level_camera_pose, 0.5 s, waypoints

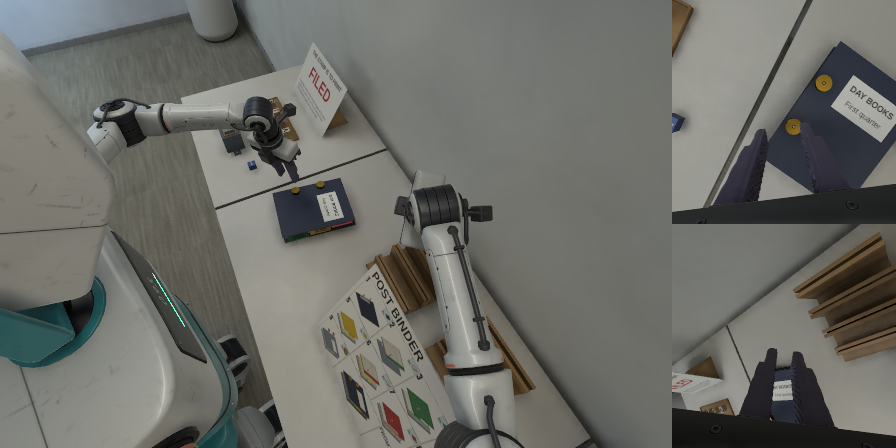R 155 605 393, 9 84 53, -22 54 -81, 18. L -150 772 633, 11 98 14, 86 -3 -51, 40. Base. Camera 887, -1 86 51, 100 1 0
R539651348509584553478554419018 L463693408511598514586497449040 B500500500

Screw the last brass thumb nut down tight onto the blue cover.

L456680409526591533585495448040
